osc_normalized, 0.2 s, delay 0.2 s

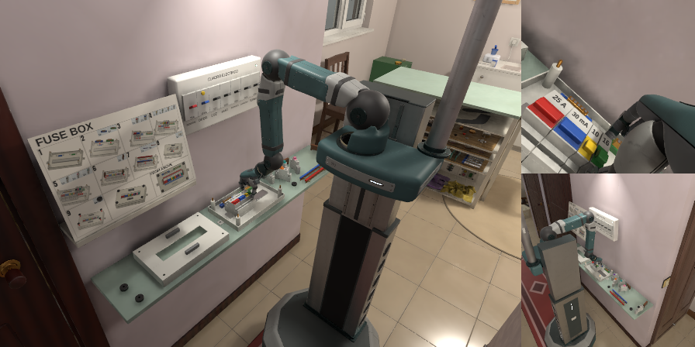R 52 -441 69, 1 -3 -100, -1 -100 3, 25, tips 15 19 124, 15 73 125, 6 45 63. Base. Camera 889 341 936, -63 -54 -56, -66 75 3

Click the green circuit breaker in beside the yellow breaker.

[-0.003, 0.001, 0.006, 0.002, -0.008, -0.001, 0.80, 0.000, 0.000, 0.000, 0.000, 0.000, 0.000, 0.000, 0.000, 0.000, 0.000, 0.000, 0.000]
